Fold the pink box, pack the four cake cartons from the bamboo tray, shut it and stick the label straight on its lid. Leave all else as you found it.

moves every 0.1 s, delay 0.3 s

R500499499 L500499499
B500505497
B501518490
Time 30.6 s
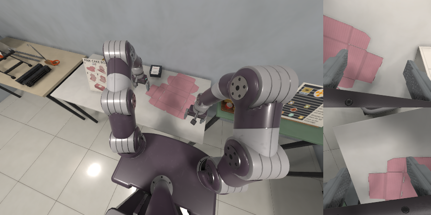C560 R549662325500600501405500531094e551544292 L460662390500600500405500532094e461557339 E519560

B502534482
B502545477
B502548475
B502542478
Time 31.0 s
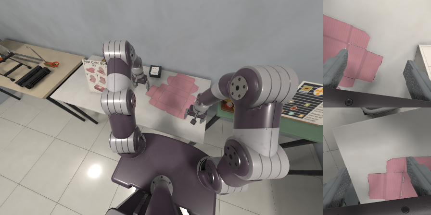C559 R548662326499600501405499532094e548544293 L459661391499600500405499532094e459557340 E519560

B501529484
B501513493
B506508496
R505500497 B515514493
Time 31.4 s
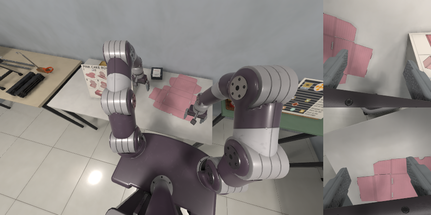C560 R551662325501600500405501531094e554544291 L462663390501600500405501532094e465557338 E519560

B525526488
B533535485
B538541483
B540542482
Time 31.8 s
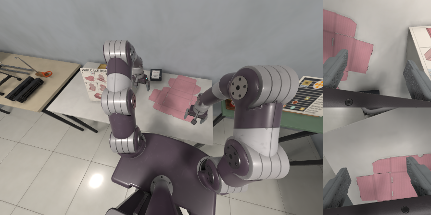C559 R548662327499600501405499531094e548544295 L459661391499600501405499532094e459557342 E519560

L503498498 B537539482
B531532485
B522523489
B512512494
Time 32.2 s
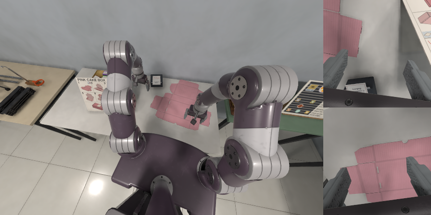C560 R550662325500600500405500531094e552544290 L461663390500600500405500532094e463557338 E519560

hold
hold
hold
hold
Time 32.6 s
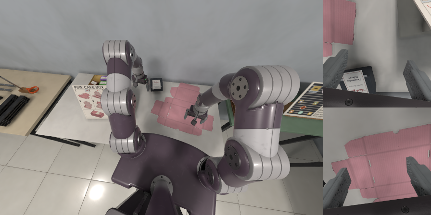C560 R550662324500600500405500532094e552543290 L461662389500600500405500532094e462557337 E519560

hold
hold
hold
hold
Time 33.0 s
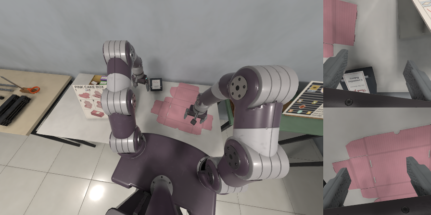C560 R549662326500600500405500531094e551544292 L460662390500600500405500532094e461557339 E519560

E497500
E480500
E454500
E433499
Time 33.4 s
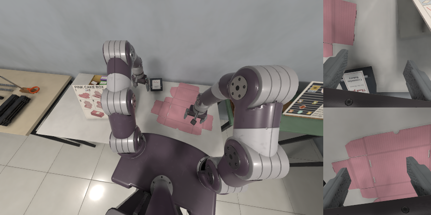C560 R549662326500600500405500531094e551544292 L460662390500600500405500531094e461557339 E518560

E431499
E450499
hold
hold
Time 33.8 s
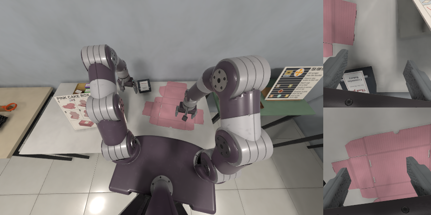C559 R528662335500600500400500509094e537544302 L427662377500600500400500509094e439557328 E505560

hold
hold
hold
hold
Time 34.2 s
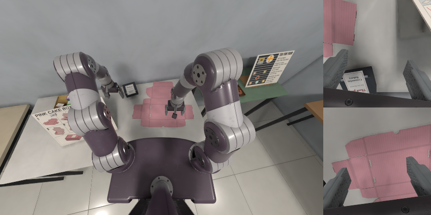C559 R518662337500600500400500500094e531544305 L414662370500600500400500500094e431557322 E500560

R508513518500500501496 L516513507500500499496
R516527536500500502492 L531528514500500499492
R520534545 L537535518500500499500
R520533545501500502496 L537534519500500498496
R520532543 L537533517
R520531542501500501496 L537533515501500498496
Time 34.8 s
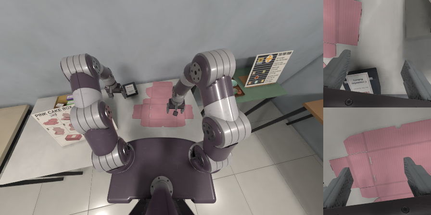C559 R522670347498600500400498500086e533553318 L422670374501600500400501500086e435564329 E500560

R519532543501500502500 L537533516501500498500
R519533544501500502496 L537533517501500498496
R519533545 L537534517501500498500
R519533544501500501496 L537534517501500498496
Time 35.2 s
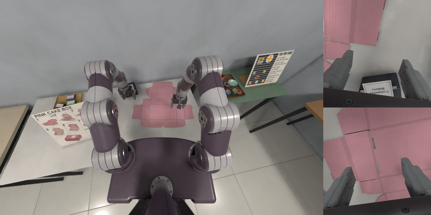C559 R530684366496600499400496500078e539569332 L437685382504600500400504500078e442577337 E500560

R519533543502500502500 L537533517501500498500
R518530540502500502500 L535531515501500498500
R512518525 L522519509501500498500
R504506509 L508507502
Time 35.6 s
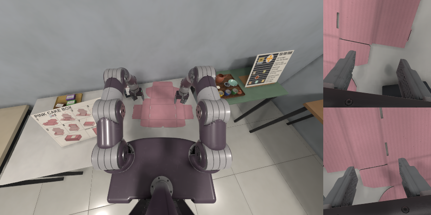C559 R538698385493600499400493500070e544590341 L453699389506600500400506500070e451593342 E500560

L500499499
hold
hold
hold
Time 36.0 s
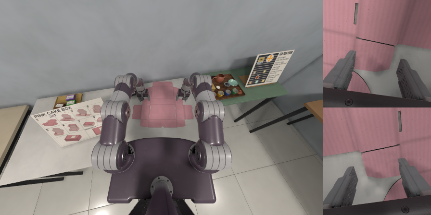C559 R542705393492600500400492500070e546599343 L460707392507600500400507499070e453600343 E500560

R501511499 L501509499
R501520497 L501517497
R500521497 L501519497
R500514498 L500514498
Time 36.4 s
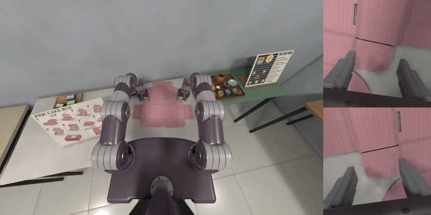C559 R542705394492600500400492500070e546601344 L460707393508600500400508500070e454601343 E500560

R500507499 L500507498
hold
hold
R494502499 L505502498
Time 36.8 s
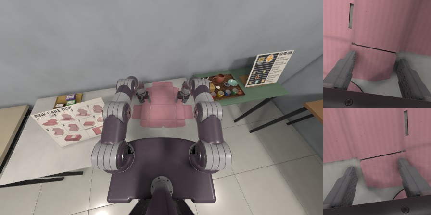C559 R542713394492600501400492500069e546606345 L460713393507600501400507499069e454606344 E500560

R489501499 L510501498
R489501499 L511500499
R493499499 L508499499
R495495498500500502500 L505494499
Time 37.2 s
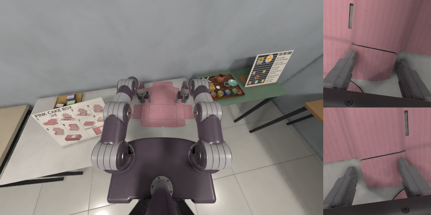C559 R541713394493600500400493500071e545606345 L461713393507600500400507500071e455606344 E500560

R496489498500500503500 L504489499500500497500
R495482498501500504507 L505482498501500496500
R492477499502500505500 L508477498502500495500
R488474499502500506500 L513473499502500494500
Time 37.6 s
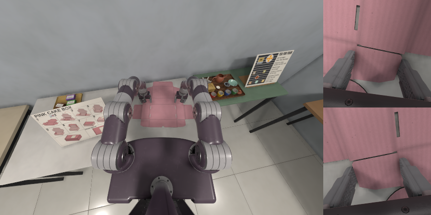C559 R539711393493600500400493500073e545604344 L463712392507600500400507500073e456604343 E500560

R482473499501500507500 L518473499501500493500
R475475499501500506500 L525475499501500493500
R469479499502501506490 L531480499502500494490
R465487499502501507500 L535488499502500494500
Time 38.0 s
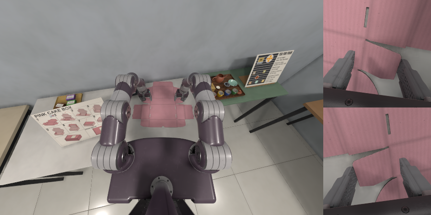C559 R536702394487599503401487500072e544594343 L466702393512599503401513500072e456594343 E500560

R465498499501500507482 L536497499501500494484
R468509499501500505500 L532509499501499495500
R474517499501500504487 L526517499501499496486
R485528499 L515528499501500497500
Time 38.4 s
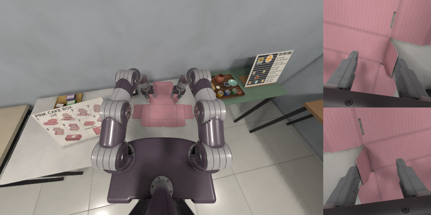C559 R524693394480598505402480500049e539589342 L479694393519598505402519500049e462590342 E500560

R495533499 L505532500
R500529498 L500529499
R502522498 L498522498
R501512498 L498512498
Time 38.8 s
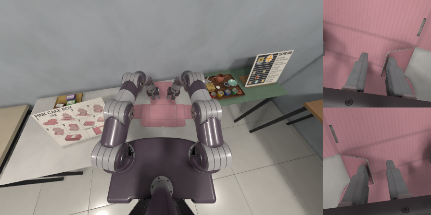C559 R515702394476597506403476500032e535598343 L488703393524597506403524500032e465598342 E500560

R500500497501500500505 L499500497500500500505
R499479493500500498500 L501479493499500502500
R499461486498500496513 L500462485499500504507
R507464470498500496500 L493464469499501504500
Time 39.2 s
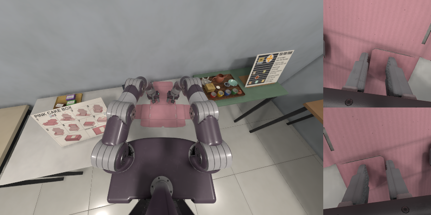C559 R515710393476597506403476500031e536603343 L487710393524597506403524500032e465603342 E500560

R517480453498500496508 L483480454498501504509
R525494445498499496500 L475494447498500504500
R529502445498499496508 L471502445498500505508
R531507445498500495500 L469507445498500505500
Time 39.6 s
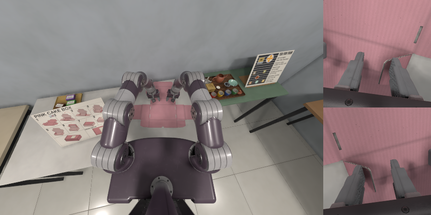C559 R517698384480598505402480500053e535585338 L485699383519598505402519500052e465585337 E500560

R532509445498500495508 L468510445497500505508
R531510445498500495500 L468511446497501504500
R529513448498500495500 L470513449498501504500
R522521457498500497500 L477521457499500503500
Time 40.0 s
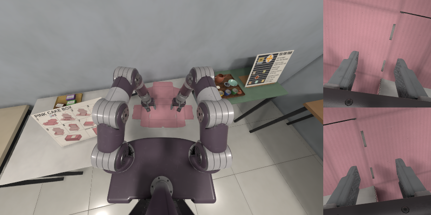C559 R530700362487599503401487500069e541578333 L473700361513599503401513499068e460579332 E500560

R515527468 L485527468499500502500
R508524482499500499500 L492524483
R503515494 L497515494
R500507499 L500507499
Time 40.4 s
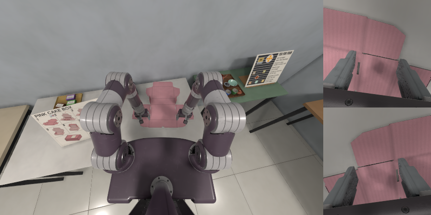C559 R541708343491600501400491500069e547584326 L462708342509600500400509500068e455585326 E500560

L500502499
hold
hold
R500504499500500501503 L500502498
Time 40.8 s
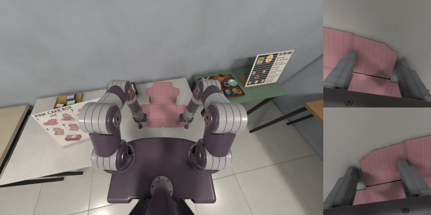C559 R542713341492600500400492500068e547588326 L461713340507600500400507500068e455588326 E500560

R500506499500500501503 L499503498
L499503498500500499503
L499503498499500499503
L499503498
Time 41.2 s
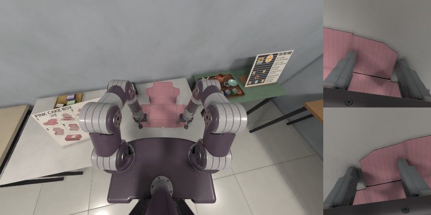C559 R542713341493600501400493500069e546588326 L461713340507600500400507500067e455588326 E500560

hold
hold
hold
R495503499 L504502498
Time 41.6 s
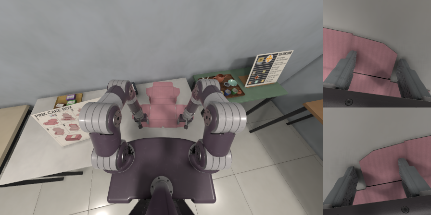C559 R542713341494600501400494500069e546588327 L461713340507600500400507501067e455588326 E500560

R490502499 L509501498
R490501499499500502497 L509500498500500499500
R492500500 L507499499
R494495500500500503500 L504495500500500498500
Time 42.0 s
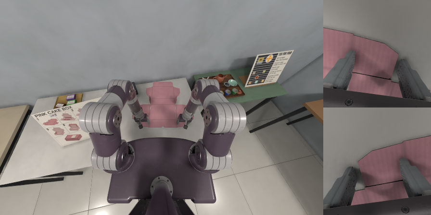C559 R541713340494600501400494500073e544588326 L462713339506600500400506500071e456588326 E500560

R495489500500500504500 L503489500500500497500
R495482501501500505500 L505482500501500496500
R493478500502500506500 L507477499501500495500
R488475500502500507507 L512474499502500494507
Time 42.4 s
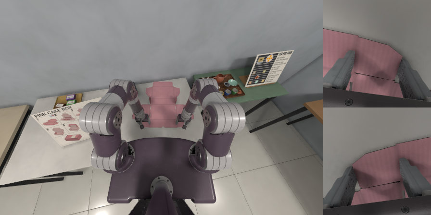C559 R539711340493600500400493501073e544586325 L463711339507600500400507500072e457586324 E500560

R483473500502500507500 L518473499502500493500
R475475500502501506500 L525475500501500493500
R469479500502501506490 L531479500501500493490
R465487500501500507500e486493489 L535487500502500493500
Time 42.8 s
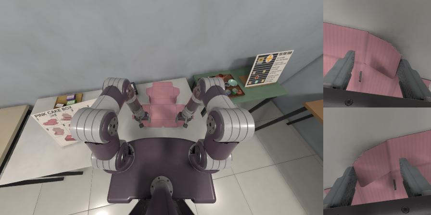C559 R535701340486599503401486500072e544577319 L467701339513599503401513500071e457577318 E500560

R464497501501500508477e487503491 L536497500502500493482e506503489
R467509501501501507500 L533508500501500494500
R473518501501500505488 L527517500501500495487
R485530501501500503500 L516528500
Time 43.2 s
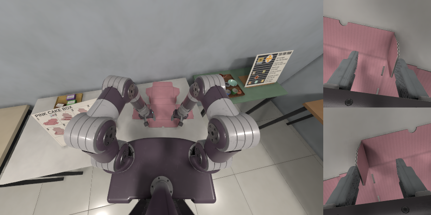C559 R522693341480598505402480500044e538572316 L480694340520598505402520501044e463572315 E500560

R495532501 L506531501
R500528500 L500528500
R501521499 L498522499
R501512499 L498512499
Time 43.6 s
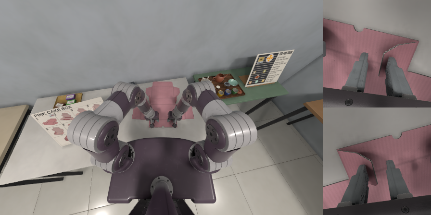C559 R515704340477597506403477501032e534583314 L487704339523597505403523501031e466583313 E500560

R501500500501500500504 L499500500501500500505
R499480505500500498500 L501479505500500502500
R499463514499499497508 L501462513499500503508
R507466528499499496500 L493466527498500504500
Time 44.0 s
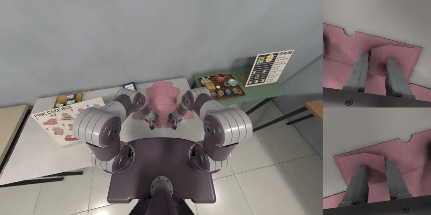C559 R515709341476597506403476501036e535588315 L487709339524597506403524501036e466588314 E500560

R519482538498500496511 L481482538498500504511
R532496539498500496500 L468496539498500504500
R543503532498500496513 L457503533499500505513
R551506523499500496500 L448506524499500505500
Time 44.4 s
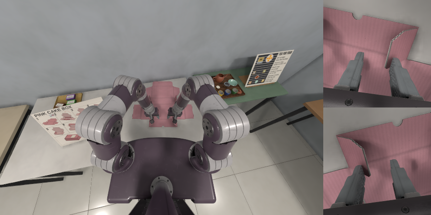C559 R519697352481598504402481500055e535576325 L483697350519598504402519500055e466576324 E500560

R556508516499500496512 L443508517499500505511
R557510513499500495500 L442510514499500505500
R554513513499500495500 L445513514499500505500
R543521509 L455521510499500504500
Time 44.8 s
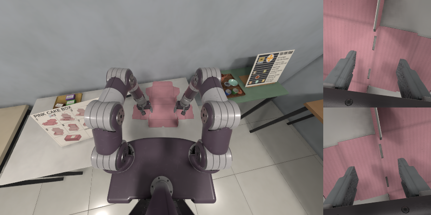C559 R540700362486599501401486501080e547579333 L462700361513599501401513500079e454579332 E500560

R530528504500500498500 L468528505
R516524501 L484524501
R506514500501500498503 L494515499501500501503
R501506499 L499506498
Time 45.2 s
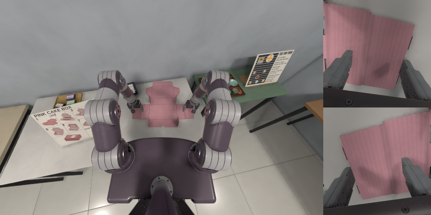C559 R559709366491600500400491501080e559589336 L444709365509600499400509500079e442589336 E500560

R500505498500500500503
hold
hold
hold
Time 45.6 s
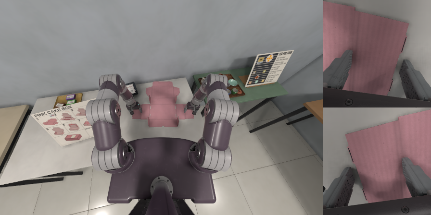C559 R560712367493600501400493501080e559592338 L443712366508600501400508501080e442592338 E500560

hold
R495503501500499502500 L506502498
R491501504 L512501497500499499500
R490501504 L512500497
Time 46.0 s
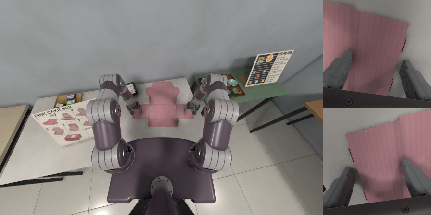C559 R560712367493600501400493501080e559592338 L443712366507600500400507500080e442592338 E500560

R493500502500499502500 L508499498
R495496501 L505494499
R495489501 L505488499
R493481499 L507481499
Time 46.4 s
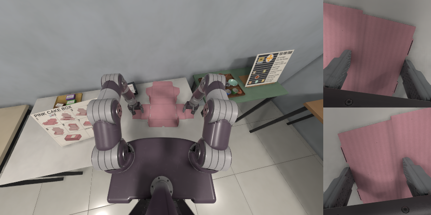C559 R558712368493600500400493500084e557592338 L446712365507600501400507499085e444591338 E500560

R489476497 L510476499
R485475497500500501507 L514475499499500499506
R482477498 L518477499
R482483499499500502500 L518483499
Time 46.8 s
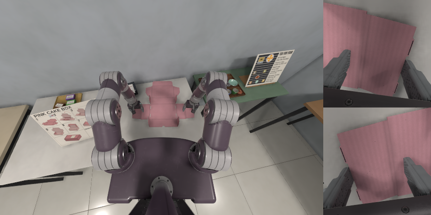C559 R556705368493600501400493499085e556586336 L447705365506600501400506499085e445585336 E500560

R486491499 L513491499
R500503499 L499502499
R513514499 L486514499
R518520499 L481521499
